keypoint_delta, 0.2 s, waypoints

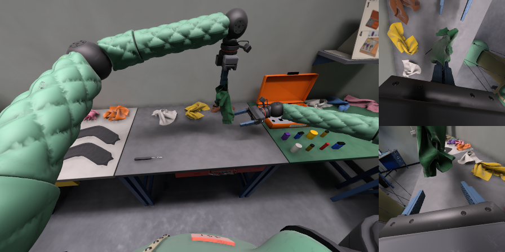R 289 491 558, -96 26 -8, -8 0 100, 89. L 155 266 561, 0 100 0, 9 0 -100, 3. Base. Head -5 44. Camera 1441, 0 70 71, 100 0 0

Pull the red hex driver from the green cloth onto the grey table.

R496505500496487499496487499 L499495500499500504500500495
